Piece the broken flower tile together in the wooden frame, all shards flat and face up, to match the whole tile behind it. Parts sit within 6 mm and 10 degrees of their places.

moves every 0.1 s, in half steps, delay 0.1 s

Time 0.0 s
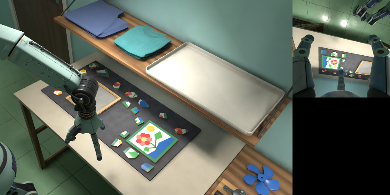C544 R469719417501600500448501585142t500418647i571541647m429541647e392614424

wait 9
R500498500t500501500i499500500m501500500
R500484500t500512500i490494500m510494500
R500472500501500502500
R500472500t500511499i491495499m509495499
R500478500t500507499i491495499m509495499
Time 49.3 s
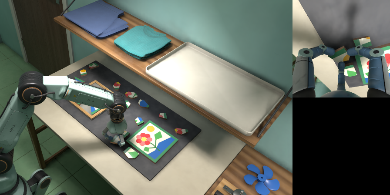C544 R490785472500600500600500497036t500474633i521512632m477514633e411691454

R488500553500532500500
R483500567500540500500i493498497m509493495
R482500576500548500500t500507496i492497496m510492494
R480498586500554500500t500508495i490496495m511492493
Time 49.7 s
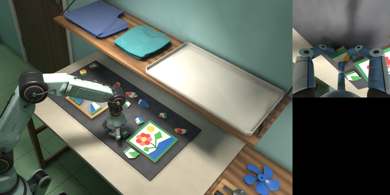C544 R487785485500600500596500471036t500474633i521512632m477514633e410691457

R479498589500554500500t500509495m512492492
R479494589500554500500
R478490587502554499500m512492493
R480488586502554499500
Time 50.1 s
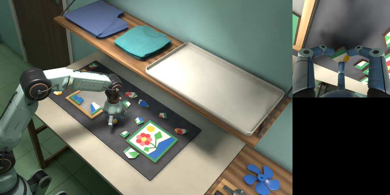C544 R482784504500600500576500435036t500474633i521512632m477513633e410694463

R481488588500556500500
R481494588500554500500
R478498587502554499500
R478500587502554499500
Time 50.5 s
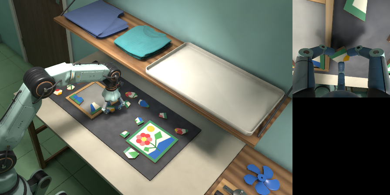C544 R478782524500600500544500410036t500474633i521512632m477513633e411698470

R479500589500554500500
R480500584500552500500
R483500580502550499500
R485500566502542499500
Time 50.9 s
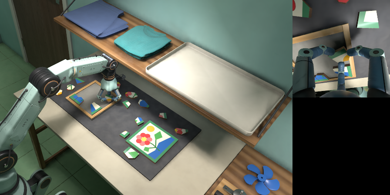C544 R473782542500600500505500400036t500474633i521512632m477513633e413706479

R486500556500534500500
R491500536500522500500
R496500522502514499500
hold
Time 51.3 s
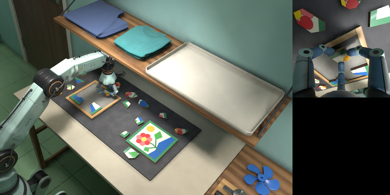C544 R471782553501600500482500402036t500474633i521512632m477513633e415713486

Ri491497496m512491492
hold
hold
R500500500
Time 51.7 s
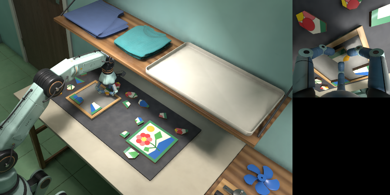C544 R471782553501600501481501402036t500474633i520512632m477513633e415713487

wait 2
R502508499
R502514501500502500500
R502516501
R500514500
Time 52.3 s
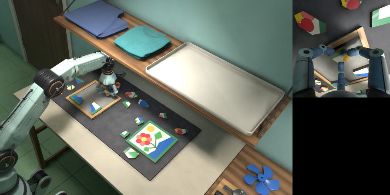C544 R471784554501600501480501402036t500474633i520513632m477513633e415713487

R500514500
R500512500
R501508502i492496497m513492492
R502502501
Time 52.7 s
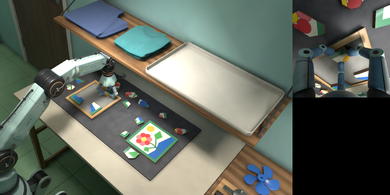C544 R471787554501600501480501402036t500474633i520513632m477513633e415714487

R502500501
hold
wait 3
Rt500504498i496498498m507495496
R500498500t500500499i499500500m501500500
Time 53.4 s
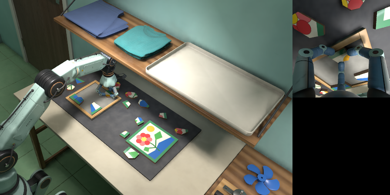C544 R472787554501600501480501402036t500474633i521512633m477514633e415715488

R500494500t500498500i502501500m498501500
R500490500t500495500i504502500m496502500
R504484499t500494501i507504500m494503501
R505482496500498500500m496502500
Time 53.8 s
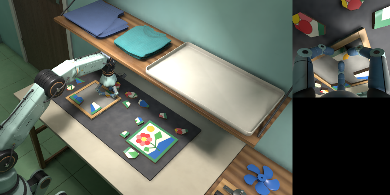C544 R472785554501600501480501402041t500471633i523514633m475515633e415714488

R507486496500490500500t500498500
R507490496500480500500
R512496492500468500500
R522500488500454500500
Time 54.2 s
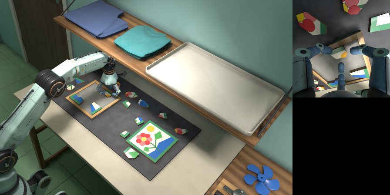C544 R473782553501600501491501400049t500468633i528516633m472516633e416714487

R529500486500442500500
R534500482500432500500
R536500480500426500500
R538500479500424500500
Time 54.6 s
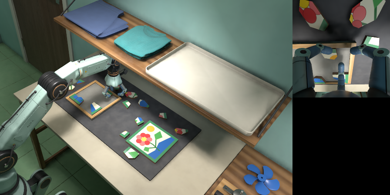C544 R480782549501600501536501407049t500468633i528516633m472516633e419716486

R538500479500424500500
R538500479500424500500
R538502479500422500500
R538500479500424500500
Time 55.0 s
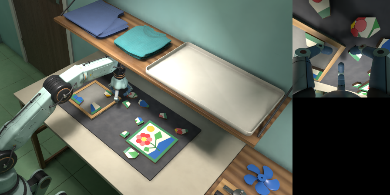C544 R488782545500600501581500442049t500468633i528516633m472516633e423720485

R536500482500426500500
R534500482500432500500
R529502484500442500500
R523500487500454500500
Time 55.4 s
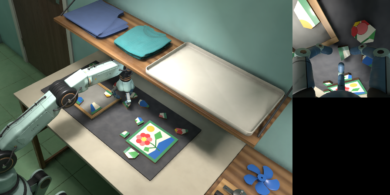C544 R496782541500600501600500491049t500468633i528516633m472516633e429726485

R516500491500468500500
R509502495500482500500
R504500499500492500500
hold
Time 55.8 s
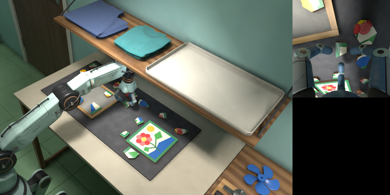C544 R499783539500600501599500513049t500468633i528516633m472516633e431730484

R500500500
hold
hold
R500508500
R499516498499502498500
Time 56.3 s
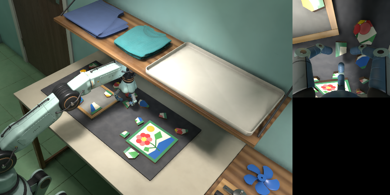C544 R499783539500600501599500513049t500468633i528516633m472516633e431730484

R499520498
R500522500
R501526502
R500522500
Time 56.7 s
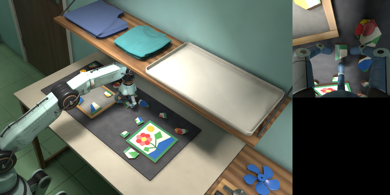C544 R499787539501600500599499512049t500468633i528516633m472516633e431728484

R500516500
R500510500
hold
hold
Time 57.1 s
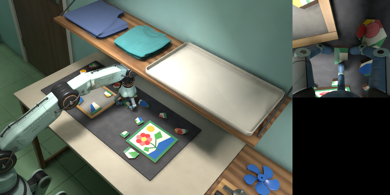C544 R499791539501600500599499512049t500468633i528516633m472516633e431728484

hold
Rt500505500i496497500m505497500
hold
Ri496497500
Rt500506500i495497500m505497500
